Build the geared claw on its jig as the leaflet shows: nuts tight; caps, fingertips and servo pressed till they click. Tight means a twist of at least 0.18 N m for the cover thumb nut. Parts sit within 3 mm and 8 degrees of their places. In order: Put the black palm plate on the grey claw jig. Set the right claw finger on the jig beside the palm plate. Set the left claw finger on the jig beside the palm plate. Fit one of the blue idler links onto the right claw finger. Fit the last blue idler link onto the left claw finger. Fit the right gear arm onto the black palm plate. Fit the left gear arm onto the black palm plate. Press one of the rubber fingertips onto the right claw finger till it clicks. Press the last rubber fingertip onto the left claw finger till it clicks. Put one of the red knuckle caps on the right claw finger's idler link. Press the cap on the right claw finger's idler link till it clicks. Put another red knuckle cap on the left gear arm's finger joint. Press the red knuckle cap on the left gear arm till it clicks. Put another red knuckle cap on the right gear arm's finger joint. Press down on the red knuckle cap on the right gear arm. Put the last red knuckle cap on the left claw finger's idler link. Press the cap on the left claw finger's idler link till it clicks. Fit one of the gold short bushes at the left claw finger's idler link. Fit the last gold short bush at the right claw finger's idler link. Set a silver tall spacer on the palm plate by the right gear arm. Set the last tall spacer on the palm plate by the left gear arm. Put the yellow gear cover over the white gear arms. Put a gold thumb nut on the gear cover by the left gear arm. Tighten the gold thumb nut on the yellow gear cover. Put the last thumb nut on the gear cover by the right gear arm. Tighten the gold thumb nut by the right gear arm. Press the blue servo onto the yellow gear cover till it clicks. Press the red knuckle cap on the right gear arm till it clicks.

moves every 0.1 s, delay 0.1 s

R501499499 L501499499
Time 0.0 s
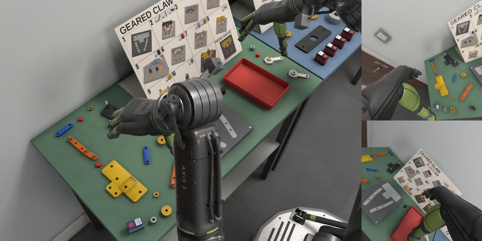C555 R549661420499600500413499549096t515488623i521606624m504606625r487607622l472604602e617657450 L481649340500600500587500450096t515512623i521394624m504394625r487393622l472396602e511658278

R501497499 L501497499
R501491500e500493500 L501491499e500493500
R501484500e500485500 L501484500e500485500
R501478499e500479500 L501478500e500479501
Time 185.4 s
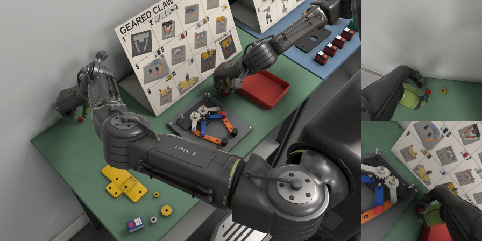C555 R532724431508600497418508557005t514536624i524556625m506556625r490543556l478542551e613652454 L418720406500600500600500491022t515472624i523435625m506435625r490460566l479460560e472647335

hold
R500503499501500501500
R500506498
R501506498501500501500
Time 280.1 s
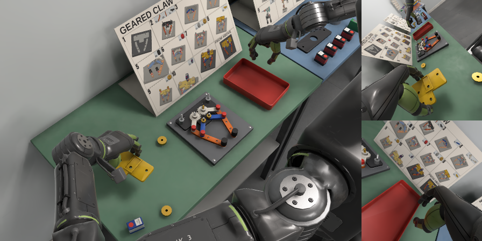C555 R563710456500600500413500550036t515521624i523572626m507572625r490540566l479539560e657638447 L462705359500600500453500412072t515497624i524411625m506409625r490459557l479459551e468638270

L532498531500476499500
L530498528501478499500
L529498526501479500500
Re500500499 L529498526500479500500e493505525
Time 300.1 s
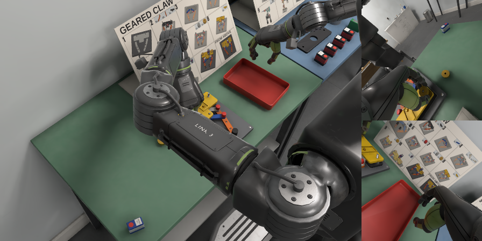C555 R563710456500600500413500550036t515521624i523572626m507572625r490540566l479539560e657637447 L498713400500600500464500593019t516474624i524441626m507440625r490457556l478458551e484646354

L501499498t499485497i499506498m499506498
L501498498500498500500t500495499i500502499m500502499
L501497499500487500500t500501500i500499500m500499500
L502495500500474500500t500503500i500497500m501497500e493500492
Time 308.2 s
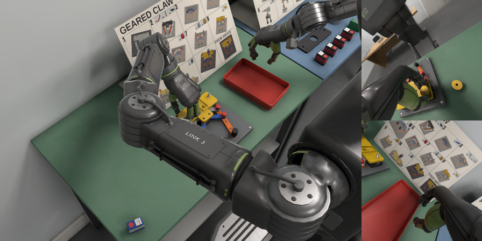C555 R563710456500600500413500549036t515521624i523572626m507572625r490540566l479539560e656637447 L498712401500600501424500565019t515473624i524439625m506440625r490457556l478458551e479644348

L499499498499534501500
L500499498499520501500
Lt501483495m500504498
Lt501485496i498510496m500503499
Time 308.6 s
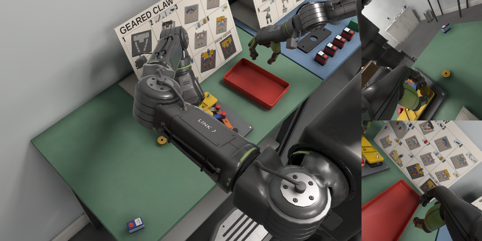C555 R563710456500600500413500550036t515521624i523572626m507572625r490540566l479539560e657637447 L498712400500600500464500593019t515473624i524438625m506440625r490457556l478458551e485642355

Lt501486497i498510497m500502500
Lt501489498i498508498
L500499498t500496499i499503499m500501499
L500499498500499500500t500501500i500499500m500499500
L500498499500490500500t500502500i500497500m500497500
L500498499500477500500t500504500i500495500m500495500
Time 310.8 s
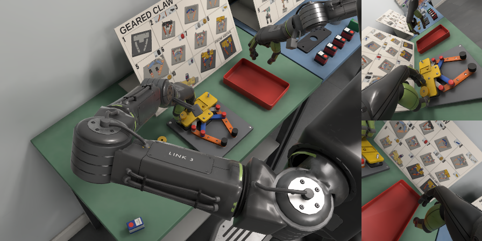C555 R563710456500600500413500550036t515521624i523572626m507572625r490540566l479539560e657637447 L498712402500600500457500410032t515477624i524430626m506429625r490460566l478461560e467621322

L501499498500485500500
L502499498499486499500
L500499499500487499500e490524485
L499500498500484500500
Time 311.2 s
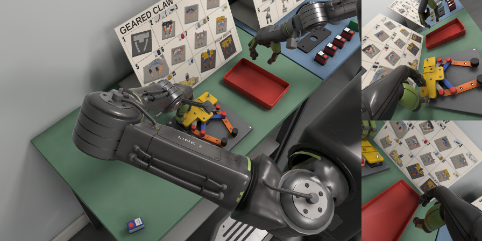C555 R563710456499600500413499550036t515521624i523572626m507572625r490540566l479539560e657638447 L498712402500600499478499403032t515477624i524430626m506429625r490460566l479461560e466621321

L499500498500476501500
L500499500500470501500
L499498500500466501500
L499498500500463501500e502517513
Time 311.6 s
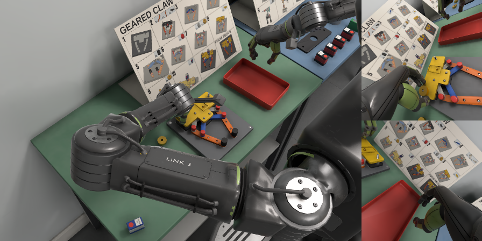C555 R563710456500600500413500549036t515521624i523572626m507572625r490540566l479539560e657637447 L497712401500600499516499401032t515477624i524430626m506429625r490460566l479461560e464634318

L499499499500460501500
L500500499500457501500e510514530
L500500499500455501500
L500500498500455501500e516511536
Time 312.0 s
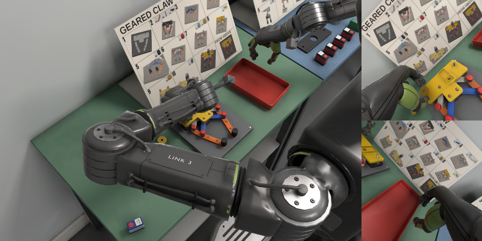C555 R563710456500600500413499550036t515521624i523572626m507572625r490540566l479539560e657637447 L497712401500600500571500429032t515477624i524430626m506429625r490460566l479461560e468640329

L500500497499456500500e518505536
L500499498499456500500
L500499498499455501500e520511530
L500500497499458501500e519503527
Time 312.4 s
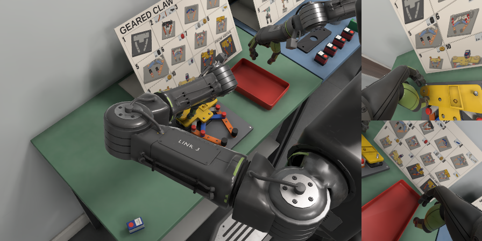C555 R563710456500600500413500550036t515521624i523572626m507572625r490540566l479539560e657638447 L497712401500600501598500482032t515477624i524430626m506429625r490460566l479461560e473643340

L500499498499465500500
L500499499499474500500e511505513
L501499498500487500500
hold
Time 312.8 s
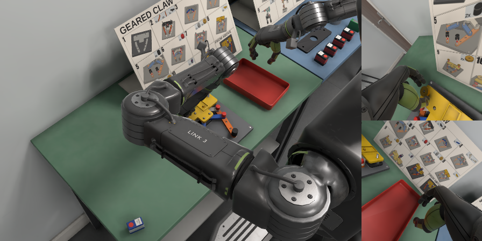C555 R563710456500600500413500550036t515521624i523572626m507572625r490540566l479539560e657637447 L497712401500600500593500537032t515477624i524430626m506429625r490460566l479461560e480646349

L500499498500500500500
hold
Lt500495500i500505500m500505500
hold
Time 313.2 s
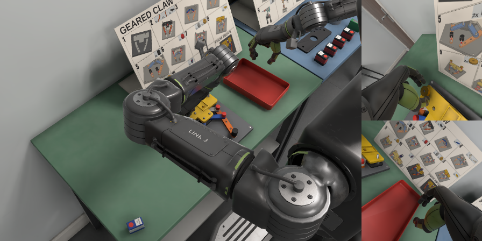C555 R563710456500600500413500549036t515521624i523572626m507572625r490540566l479539560e657637447 L497712400500600500593500537030t515476624i524431626m506430625r490460566l479461560e480646349

L500500499t500495500i500506500m500505500
Lt500501500i500506500m500505500
Li500506500m500505500
Li500501500m500505500
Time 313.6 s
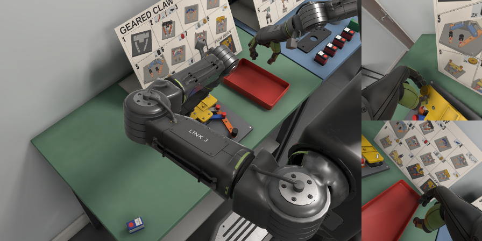C555 R563710456500600500413500550036t515521624i523572626m507572625r490540566l479539560e657637447 L497712400500600500593500537023t515475625i524437626m506437626r490460566l479461560e480646349

Lt500496499i499502499m500501499
Lt501487497i499505498m500503498r500500499l500500498
Lt502483496i499508498m500505498r500500497l501500497
Li499508498m500505498
Lm499506498r500500497l501499497
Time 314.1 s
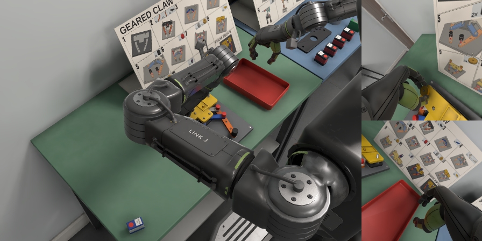C555 R563710456500600500413500549036t515521624i523572626m507572625r490540566l479539560e657637447 L497712400500600500593500537020t515473624i524438626m507438625r490460564l479461557e480646349

Lr500500497
L500499499500504500500l500500498
L500499499500516500500m500505498r500500497l500500498
L500500499500528500500
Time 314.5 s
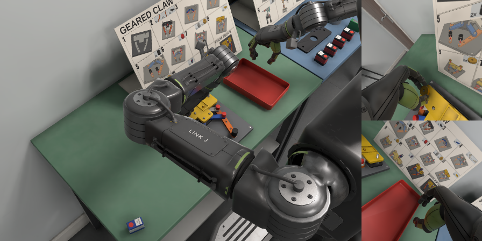C555 R563710456500600500413500550036t515521624i523572626m507572625r490540566l479539560e657637447 L497712400500600500594500535019t515473624i524438626m506439625r490460561l479460555e480646349

L500500499500537499500t500486496i498508497r500499497l500499498e487484485
L500501499500542499500t500485496i498509497l500499498
L500501499500544499500
L501500499500545499500t500483495i498510497m500506497r499499499l500499499e482486470
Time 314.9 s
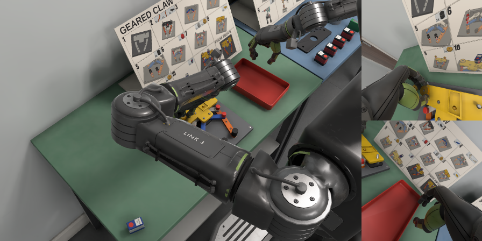C555 R563710456500600500413500549036t515521624i523572626m507572625r490540566l479539560e657637447 L497712401500600500599500483019t516472624i524438625m506439625r490459558l479459552e474640342

L501501499500545499500t500481495i498511497m500507497l500499499
L501501499501544499500t500481494i498511496r500499499e485487467
L501501499501544499500r500499499
L502501499500542499500
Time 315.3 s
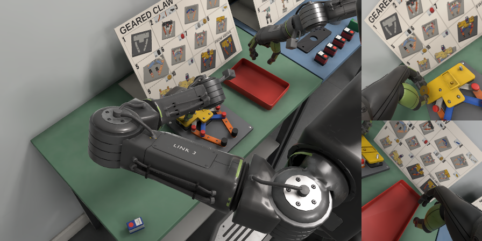C555 R563710456500600500413499549036t515521624i523572626m507572625r490540566l479539560e657637447 L497712401499600500566500425019t515472624i524438626m506439625r490458557l478458551e467634328

L502500499500539499500e495486481
L501500499500537498500
L501501498500534498500e500484494
L502501499500529499500e501489499
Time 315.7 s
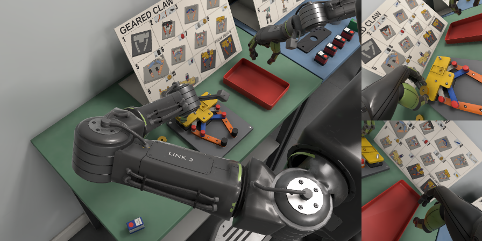C555 R563710456500600500413500550036t515521624i523572626m507572625r490540566l479539560e657638447 L497712401499600499510499401018t514472624i524438625m506438625r490458556l478458551e465627320

L502500499501523499500
L501500499501518499500e505486509
L501500499500516500500e503494507
L501500500500516500500e498510499
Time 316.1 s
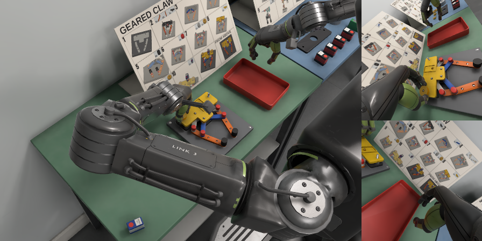C555 R563710456500600500413499550036t515521624i523572626m507572625r490540566l479539560e657637447 L498712401500600500471500404019t513472624i524438625m506438625r490458556l478458551e466620321

L501501500500518500500t503482495i498510497r500499499e493528490
L501500499500520500500e492537486
L501500499500523500500t503480494
L502501499500529500500
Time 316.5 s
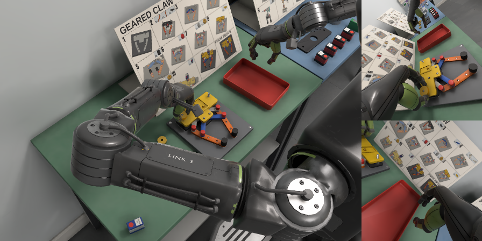C555 R563710456500600500413500549036t515521624i523572626m507572625r490540566l479539560e657638447 L498712401500600500449500414019t514473624i523439625m506439624r490457556l478458551e464630318

L502500499500536500500
L502500498500541499500
L502501498500543499500e511519530
L502501498499545500500
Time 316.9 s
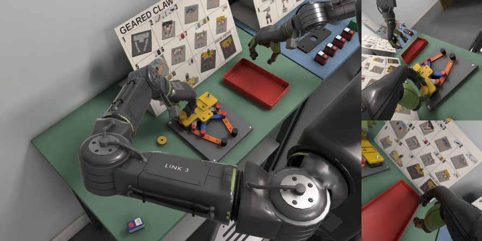C555 R563710456500600500413500550036t515521624i523572626m507572625r490540566l479539560e657637447 L498712401500600501409500458019t515473624i523439625m506439624r490457556l478458551e466644324

L502500498499545500500
L502500498500545500500e519504539
L501500498500546500500
L501500498499546500500t499480494m500505498
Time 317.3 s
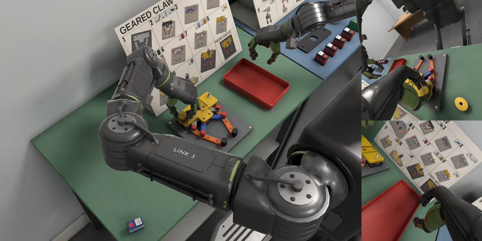C555 R563710456500600500413500550036t515521624i523572626m507572625r490540566l479539560e657638447 L498713401500600501403500524019t516473624i523439625m506440624r490457556l478458551e474646341

L501500498499546500500e526495536
L500500497499546501500
L500499498499541501500e521494525
L500499498499535500500
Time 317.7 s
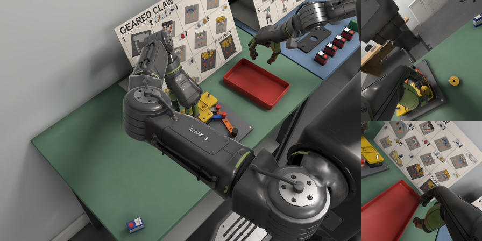C555 R563710456500600500413500549036t515521624i523572626m507572625r490540566l479539560e657637447 L498713401500600500440500580019t515473624i523438625m506440624r490457556l478458551e483643353

L500500498500525500500
hold
L501499498
L501499498499501501500
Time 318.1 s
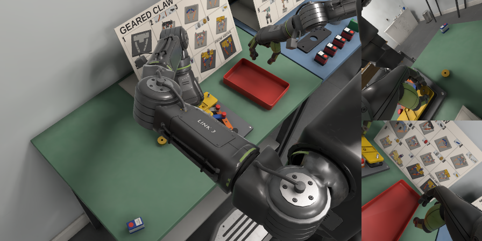C555 R563710456500600500413500549036t515521624i523572626m507572625r490540566l479539560e657637447 L498713400501600501464500593019t515473624i524438625m506439624r490457556l478458551e485643355

hold
L501500498500500501500
hold
Lt498480494
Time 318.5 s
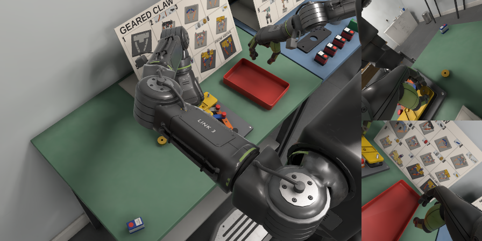C555 R563710456500600500413500549036t515521624i523572626m507572625r490540566l479539560e657637447 L498713400501600500465500594019t515473624i524438625m506440624r490457556l478458551e485643355

Lt499488497i499506498m500503499
L501499499t500498500i500501500m500501500
L501498499500495501500t500502500i500498500m500498500
L501498498500484501500t500504500i500496500m500496500
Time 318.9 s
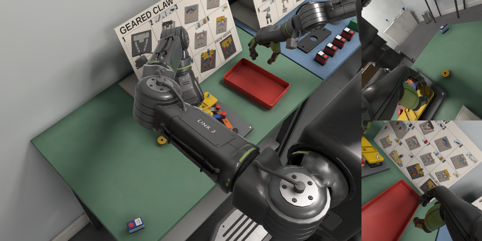C555 R563710456500600500413500549036t515521624i523572626m507572625r490540566l479539560e657637447 L498713400501600500465500594020t515473624i524438626m505439625r490457556l478458551e485643355

L500498498500472501500t500505500i499493500m500492500r500501501l500501501e491502492
L499499498500463500500t500504500r500501502
L499499499500458500500t500501500i500496500r500502506l501502505
L500499499500455500500t500498500m501498501r500501504l501501503e479502473
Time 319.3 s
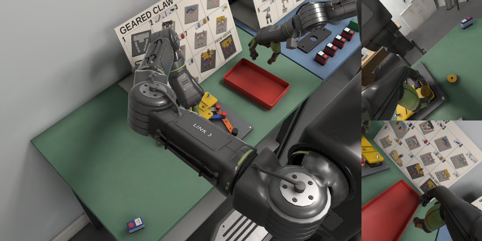C555 R563710456500600500413500550036t515521624i523572626m507572625r490540566l479539560e657637447 L499712400500600500432500574032t515479624i523431626m506432625r490458557l478459552e481644351

L501499499500455500500l501501505
L501498500500455500500r500502503l500501504e479498467
L500499500500455500500r500502503
L500499499501455500500t500499500r500501503
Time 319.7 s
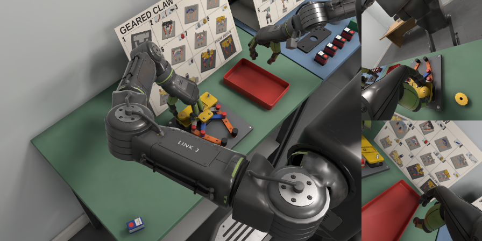C555 R563710456500600500413499549036t515521624i523572626m507572625r490540566l479539560e657637447 L499712401500600499401500514033t515478625i524429626m506430626r490460561l479461557e472644337

L500499499501455501500r500500502l500500501e484492462
L499498499501457501500e488483470
L500499499501459500500r500499501
L500499499500462500500r500499501
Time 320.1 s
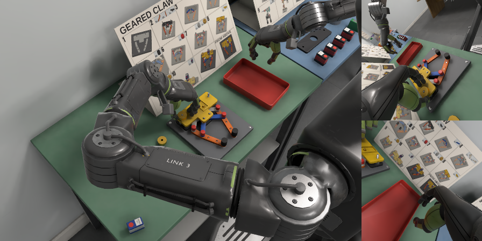C555 R563710456500600500413500550036t515521624i523572626m507572625r490540566l479539560e657638447 L498712401499600499414499449032t515477625i524429626m507430626r490461565l478461559e465640322

L500498499500467500500e499470494
L500499500501475500500
L500499500501481500500e507467512
L499499499500482500500e511464518
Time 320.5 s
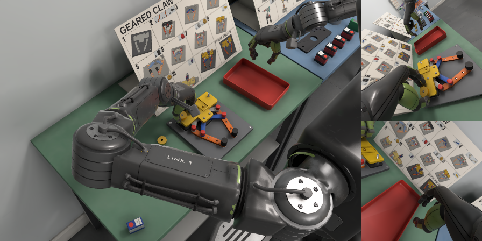C555 R563710456500600500413500550036t515521624i523572626m507572625r490540566l479539560e657637447 L498712402500600500452500412032t515477625i524429626m507430626r490460566l478461559e466624320

L499498498500483500500e509472512
L501499498500485500500
L501500498500486500500
L500499499500486500500
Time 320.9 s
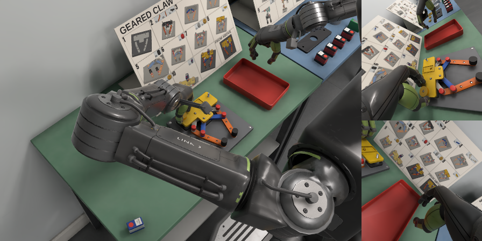C555 R563710456500600500413500549036t515521624i523572626m507572625r490540566l479539560e657637447 L498712401500600500472500404032t515477625i524429626m507430626r490460566l478461559e468618323

L499499499500481500500
L499499499500474500500
L499499499500468500500e498526499
L499499500500464501500
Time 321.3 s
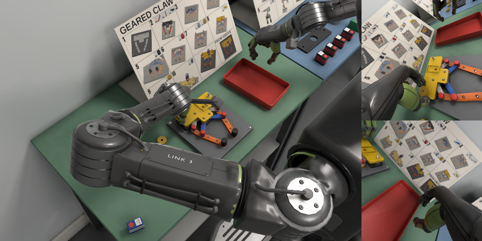C555 R563710456500600500413500549036t515521624i523572626m507572625r490540566l479539560e657637447 L498712401500600500501500400032t515477625i524429626m507430626r490460566l478461559e464629317

L500499500500461501500e504516518
L500499499500459501500
L499499499500457501500
L500499498499455501500e515512536
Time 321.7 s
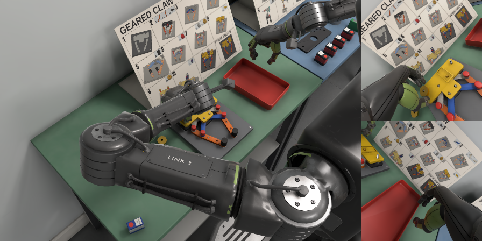C555 R563710456500600500413500550036t515521624i523572626m507572625r490540566l479539560e657638447 L497712401500600500563500422032t515477625i524429626m507430626r490460566l478461559e467639327

L500500498499455500500e518506538
L500500498499455501500
L500500498499455501500e520512532
L501500498499455501500
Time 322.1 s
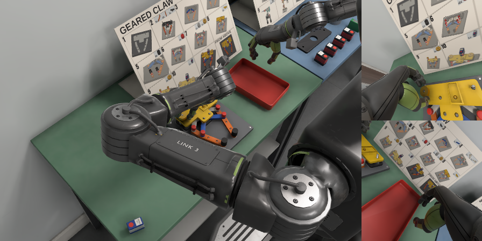C555 R563710456500600500413500550036t515521624i523572626m507572625r490540566l479539560e657637447 L497712401500600500596500472032t515477625i524429626m507430626r490460566l478461559e472642338

L501499498499460500500
L501499497500466500500e514503518
L500499498500478501500
L500499499500491501500e505495507
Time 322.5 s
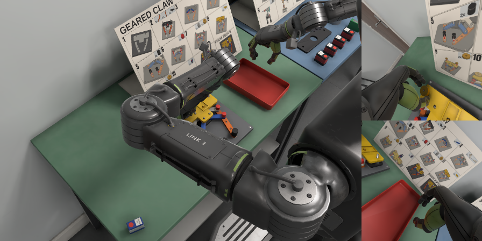C555 R563710456500600500413500549036t515521624i523572626m507572625r490540566l479539560e657637447 L497712400500600500595500532032t515477625i524429626m507430626r490460566l478461559e479647348

hold
hold
Lt500498500i500502500m500502500
Lt500494500i500506500m500506500
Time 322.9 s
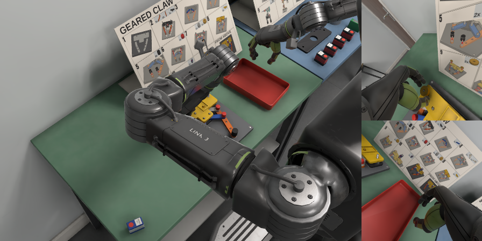C555 R563710456500600500413500549036t515521624i523572626m507572625r490540566l479539560e657637447 L497712400500600500592500540031t515477625i524430626m506430626r490460566l478461559e480645350

hold
Lt500495500i500506500m500506500
Lt500501500i500506500m500506500
Lt500498499i500502499m500502499
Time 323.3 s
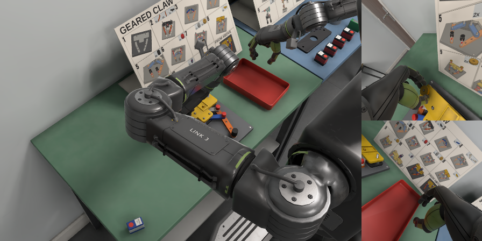C555 R563710456500600500413500550036t515521624i523572626m507572625r490540566l479539560e657637447 L497712400500600500592500540022t515474625i524436626m507436626r490460566l478461559e480645350

Lt501489497i499504498m500504497r500500499l501500499
Lt502480494i499506497m499506496r500500497l501499497
Lt502477493i499509497m499509496
Lt502479494r500500497l501500497
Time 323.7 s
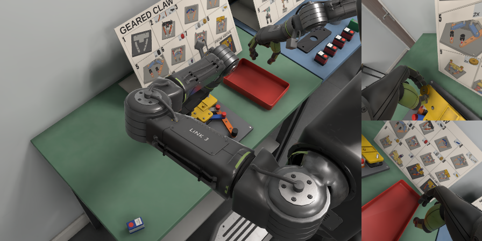C555 R563710456500600500413500549036t515521624i523572626m507572625r490540566l479539560e657637447 L497712400500600500592500539019t515471624i524436625m506437625r490460563l479460557e480646350

Lt502481494i498510497r500500497l500500498
L499499498500507499500l500500498
L499499499500519499500r500500497l500499498
L500500499500531500500
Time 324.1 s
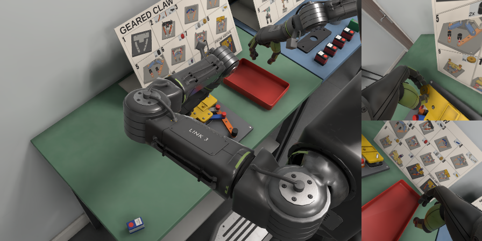C555 R563710456500600500413500550036t515521624i523572626m507572625r490540566l479539560e657637447 L497712401500600500595500532019t516471624i524436625m506438625r490460560l479460554e480645349

L500500499500540500500t501481494r500499497l500499498e486486483
L500501499500544499500
L500501500500544499500e483484475
L501500500500544499500t500481494r499499499l500499499
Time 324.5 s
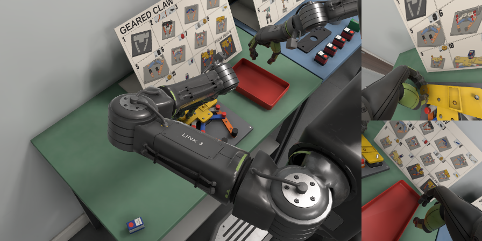C555 R563710456500600500413500549036t515521624i523572626m507572625r490540566l479539560e656637447 L497713401500600500596500472018t516471624i524436625m505438625r491459557l479459552e474640341

L501500500501545499500e483486467
L501501500501545499500
L502501499500544499500r500499499l500500499e489486471
L502501499500542499500
